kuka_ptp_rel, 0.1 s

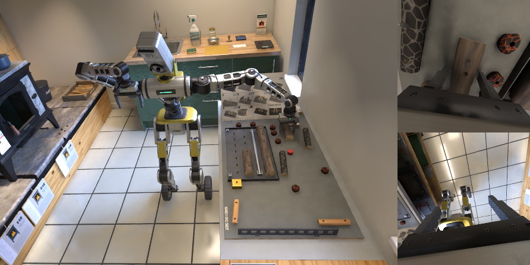R joints 148 43 -107 113 -43 97 -113, 303 -157 337, 0 0 -100, 0 -100 0, 110. L joints 76 104 -97 63 102 -74 -43, 185 720 32, 0 0 -100, 0 -100 0, 67. Torso joints 373. Base. Camera 1505 333 1037, -80 -9 -60, -5 99 -9

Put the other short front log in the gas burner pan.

L: GRIP(26.9)
